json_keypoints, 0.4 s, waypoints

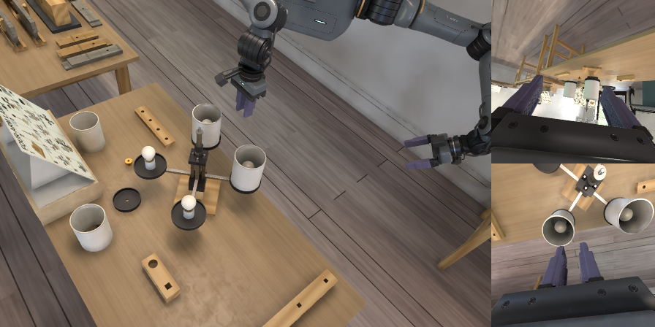R 520 -48 457, 0 0 -100, -51 -86 1, 24. L 311 500 310, 7 -78 -62, 100 9 0, 94. Base. Camera 1264 130 1145, -62 -12 -77, -33 93 12
{"right": {"points": [520.8, -48.0, 576.9, 531.4, -29.7, 456.8, 509.2, -67.2, 457.0]}, "left": {"points": [302.6, 594.0, 384.5, 367.6, 505.4, 310.0, 254.2, 495.3, 310.0]}, "base": [0.0, 0.0, 0.000]}

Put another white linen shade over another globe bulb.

{"right": {"points": [521.6, -49.0, 577.5, 532.6, -31.1, 457.4, 510.4, -68.5, 457.7]}, "left": {"points": [304.3, 592.5, 384.6, 369.0, 503.6, 310.0, 255.4, 494.0, 310.1]}, "base": [53.7, -61.5, 0.036]}
